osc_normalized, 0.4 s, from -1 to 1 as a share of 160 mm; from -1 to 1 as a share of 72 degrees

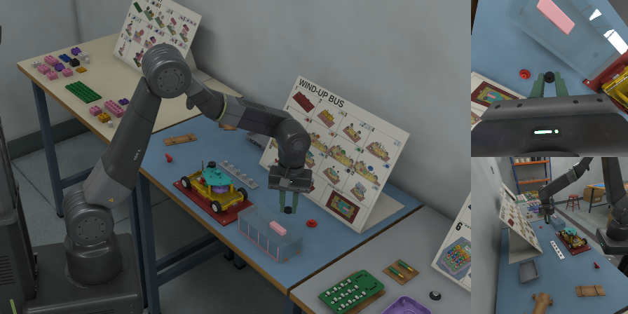R 589 -18 859, 0 0 -100, -92 39 0, 20. Base. Camera 130 -1336 1980, 19 80 -57, 97 -23 0

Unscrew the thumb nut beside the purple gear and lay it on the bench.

[-0.001, -0.002, -0.213, 0.000, 0.000, 0.000, 0.99, 0.000, 0.000, 0.000]
